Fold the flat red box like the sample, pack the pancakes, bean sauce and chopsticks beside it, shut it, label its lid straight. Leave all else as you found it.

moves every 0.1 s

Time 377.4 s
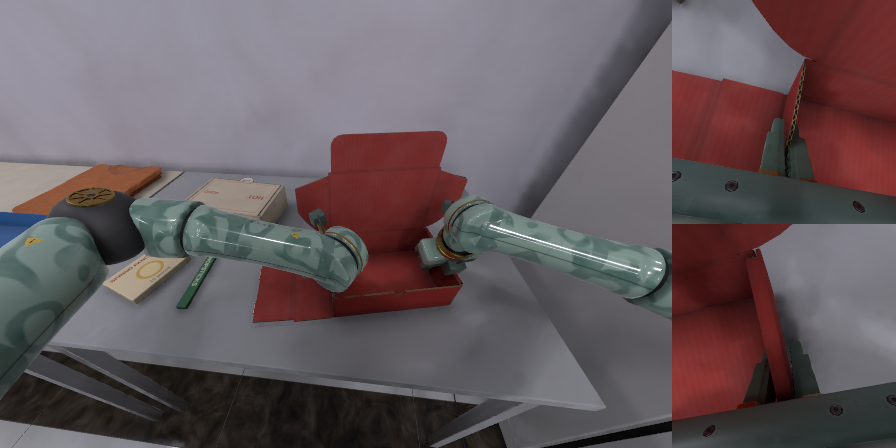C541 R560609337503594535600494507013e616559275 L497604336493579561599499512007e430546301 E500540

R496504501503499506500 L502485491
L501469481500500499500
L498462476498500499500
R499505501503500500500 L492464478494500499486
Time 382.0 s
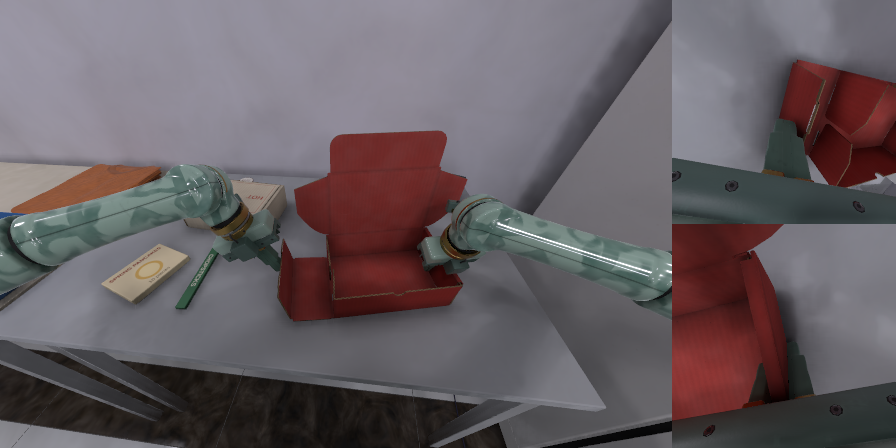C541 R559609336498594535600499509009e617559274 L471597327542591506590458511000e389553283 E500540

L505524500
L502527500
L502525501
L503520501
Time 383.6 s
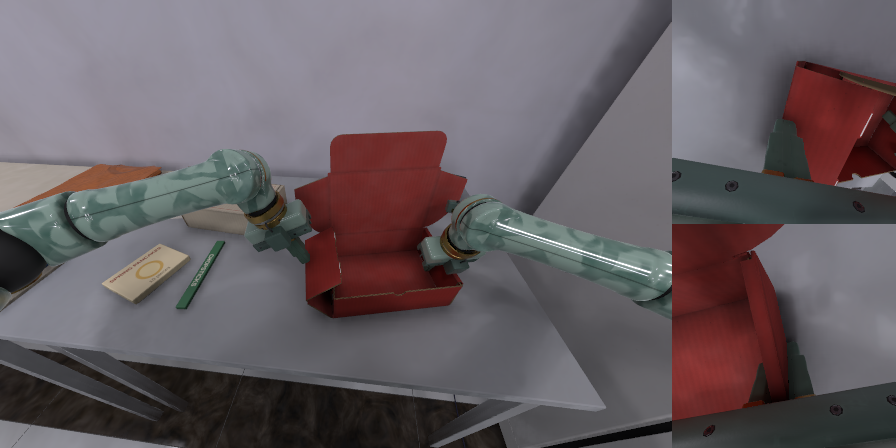C541 R559609336498594535600499509009e617559274 L486591329537593505592463511000e402548292 E500540

L524494503499500505509
L520498503500500504530
L514501502500500503500
L508501501500500501533
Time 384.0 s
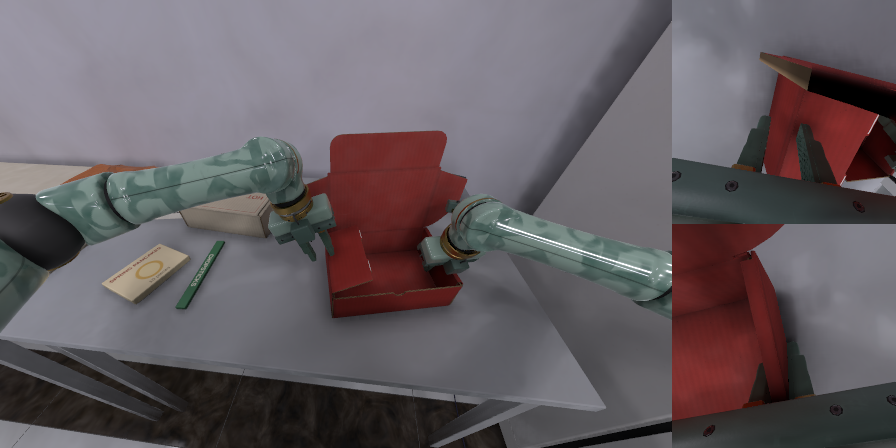C541 R559609336498594535600499508009e617559273 L494589330531595504594468511030e412544297 E500540

L505502501
L504503501
hold
hold
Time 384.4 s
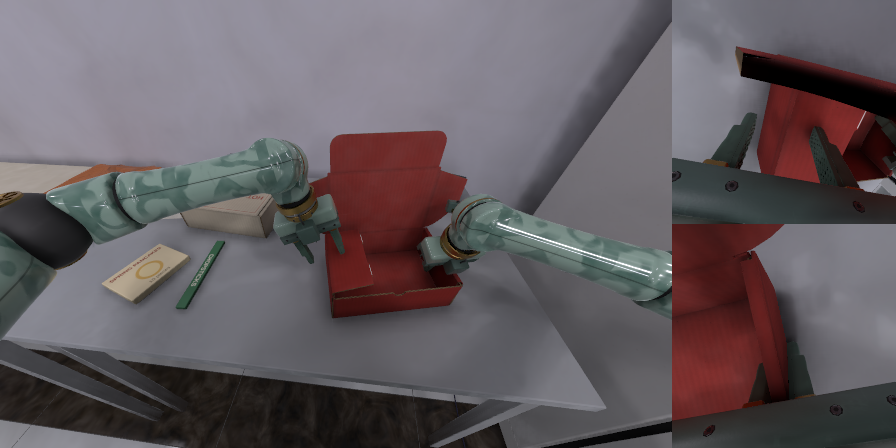C541 R559609336498594535600499509009e617559273 L496590330531595504594468511058e413544297 E500540

hold
L501500504503500501526
L502499507506499501525
L507504506507498503500
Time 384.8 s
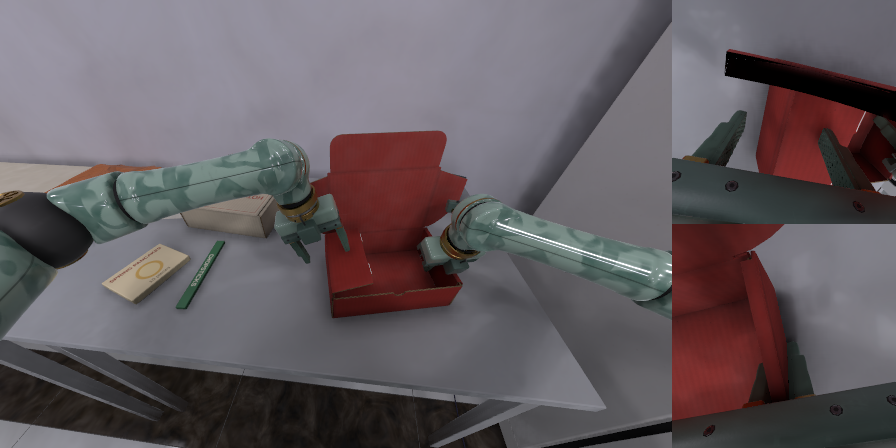C541 R559609336498594535600499509009e617559273 L496590331531595508594468510084e413544297 E500540

L512509504508497505487
L512511502508498508500
L509511501508498510490
L505511501508498511500
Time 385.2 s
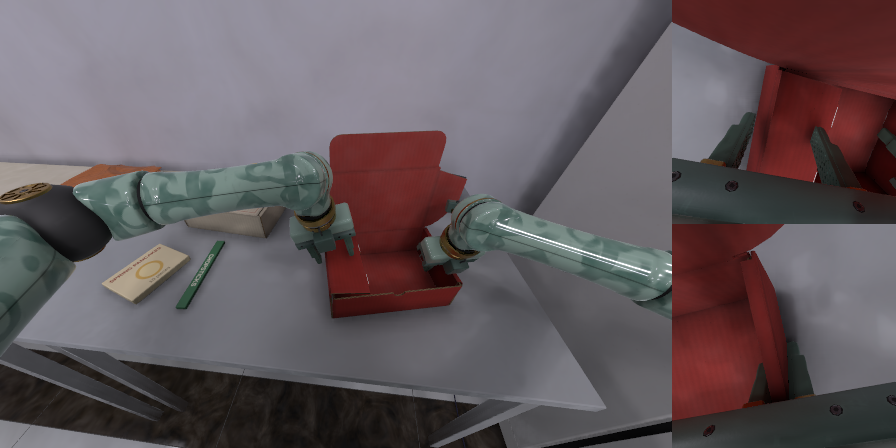C541 R559609336498594535600499509009e617559274 L501594332520596520597477511061e420543300 E500540

L502511500508498510488
L500511500508499509500e514500503
L498511500507499509487
L497510499506499508500
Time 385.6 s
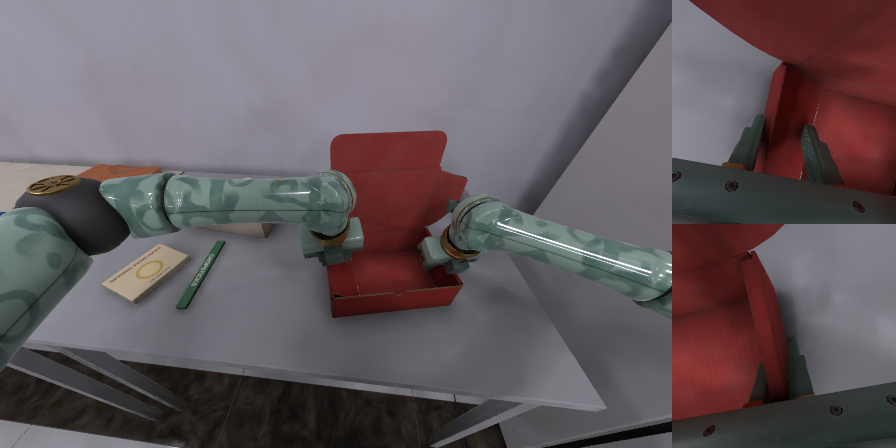C541 R559609336498594535600499508009e617559273 L501598333506595532599490511037e427541301 E500540

L499511499505500507490
L497508499503500507500
L498507499502500507494
L495508497500500508500
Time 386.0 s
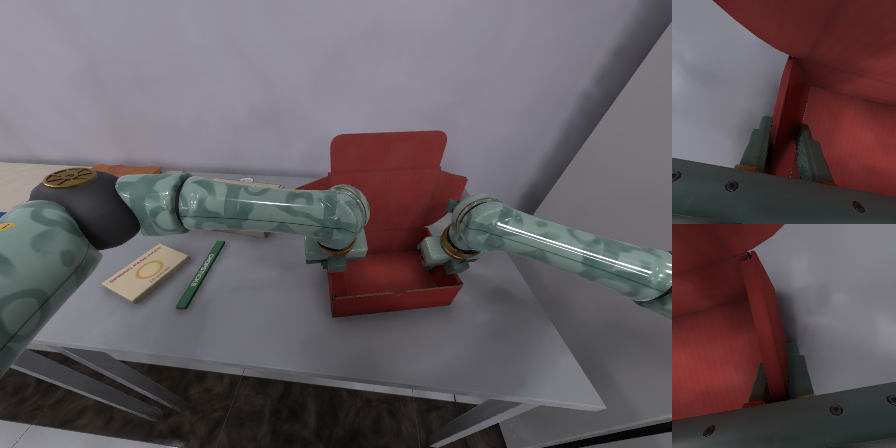C541 R559609336498594535600499508009e617559274 L499600332495592538599501511026e431539301 E500540

L493510496498500510490
L492509496497500512490
L493507497498500513500
R498505501 L495506497498500511500
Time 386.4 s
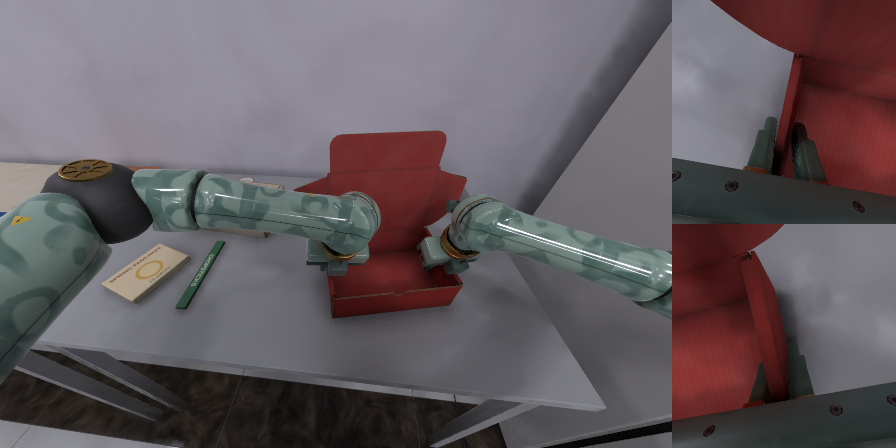C541 R559609336498594535600499509009e617559274 L497601331484591537599513511018e436537302 E500540

L496505498498499508500
L497505498498499505500
hold
hold
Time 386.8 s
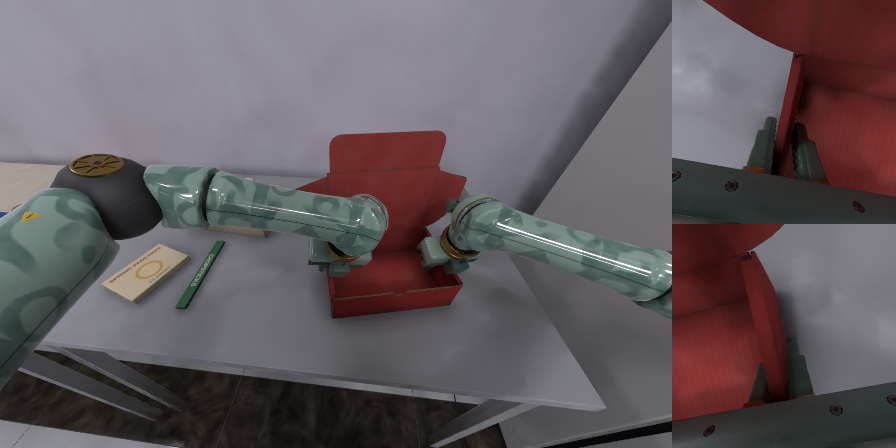C541 R559609336498594535600499509009e617559274 L496602331476590536597521511018e439536302 E500540

hold
hold
hold
hold
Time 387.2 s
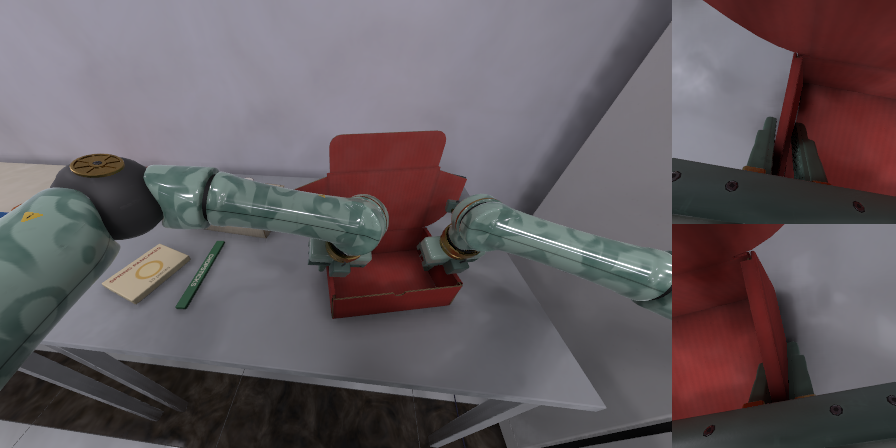C541 R559609336498594535600499509009e617559274 L496602331476590537597521511018e439535302 E500540

hold
L498506498499500498500
L499508498499500494500
L499511498499500493500
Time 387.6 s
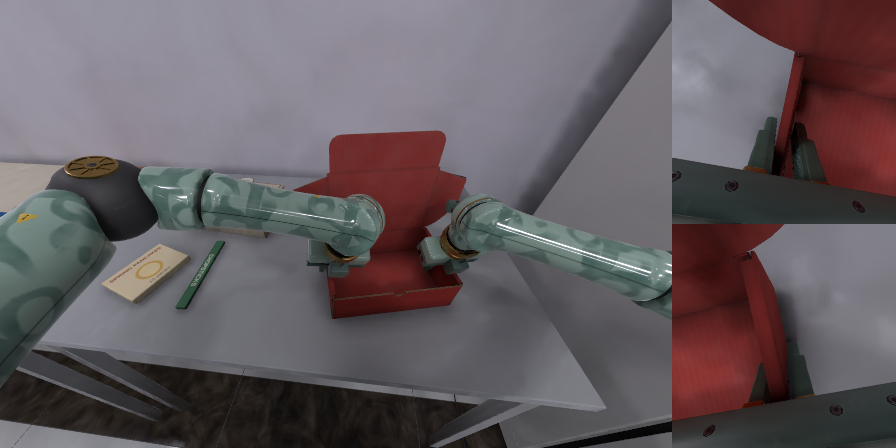C541 R559609336498594535600499509009e617559274 L496602331479591537598518511018e436537302 E500540

L498513499500500495500
L498514499
L498514500
L498513500
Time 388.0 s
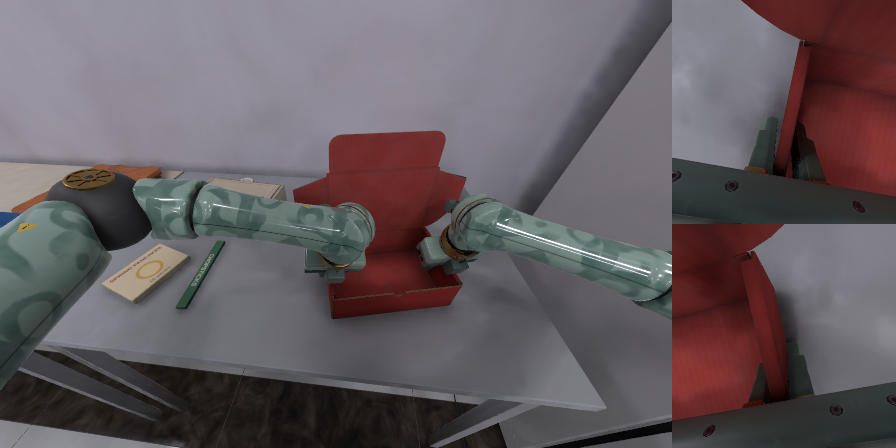C541 R559609336498594535600499509009e617559274 L496606331486592538599511511017e433540302 E500540

L499514500
L499513500499500499500
L500514500499500498500
L499516501500500498500
